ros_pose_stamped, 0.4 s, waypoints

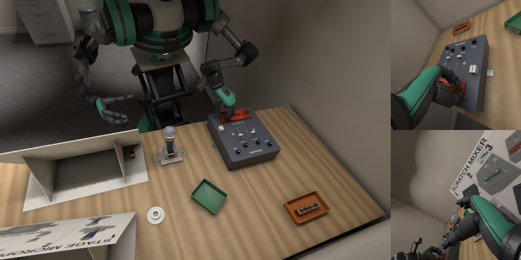R 393 -300 212, 45 88 16, 89 -46 0, 96, tips 15 -12 123, 21 106 124, 4 106 125, -13 107 122, -28 104 102. L 492 83 101, 0 -1 -100, -87 -49 0, 18, tips 15 -31 124, 24 -63 125, 6 -64 125, -10 -40 63, -21 -39 57. Base. Camera 978 -385 744, -54 37 -76, 48 87 8
right_pose: {position: {x: 0.3934, y: -0.2998, z: 0.2122}, orientation: {x: -0.552, y: -0.338, z: -0.652, w: 0.395}}
right_gripper: {position: 0.0960}
right_thumb: {thumb_x: 0.0149, thumb_y: -0.0120, thumb_z: 0.1231}
right_index: {index_x: 0.0211, index_y: 0.1056, index_z: 0.1242}
right_middle: {middle_x: 0.0039, middle_y: 0.1063, middle_z: 0.1253}
right_ring: {ring_x: -0.0126, ring_y: 0.1067, ring_z: 0.1216}
right_little: {little_x: -0.0281, little_y: 0.1044, little_z: 0.1022}
left_pose: {position: {x: 0.4921, y: 0.0828, z: 0.1005}, orientation: {x: 0.862, y: -0.507, z: 0.004, w: 0.003}}
left_gripper: {position: 0.0177}
left_thumb: {thumb_x: 0.0154, thumb_y: -0.0307, thumb_z: 0.1240}
left_index: {index_x: 0.0239, index_y: -0.0625, index_z: 0.1252}
left_middle: {middle_x: 0.0061, middle_y: -0.0642, middle_z: 0.1246}
left_ring: {ring_x: -0.0098, ring_y: -0.0399, ring_z: 0.0628}
left_little: {little_x: -0.0209, little_y: -0.0394, little_z: 0.0567}
base: {forward: 0.0000, left: 0.0000, turn_left: 0.000}

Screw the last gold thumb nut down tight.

right_pose: {position: {x: 0.3930, y: -0.2990, z: 0.2127}, orientation: {x: -0.552, y: -0.338, z: -0.652, w: 0.395}}
left_pose: {position: {x: 0.4930, y: 0.0846, z: 0.1005}, orientation: {x: 0.548, y: -0.836, z: 0.004, w: -0.001}}
left_gripper: {position: 0.0030}
left_thumb: {thumb_x: 0.0163, thumb_y: -0.0459, thumb_z: 0.1191}
left_index: {index_x: 0.0226, index_y: -0.0548, index_z: 0.1233}
left_middle: {middle_x: 0.0062, middle_y: -0.0569, middle_z: 0.1226}
left_ring: {ring_x: -0.0097, ring_y: -0.0399, ring_z: 0.0593}
left_little: {little_x: -0.0208, little_y: -0.0395, little_z: 0.0535}
base: {forward: -0.0001, left: 0.0000, turn_left: 0.001}
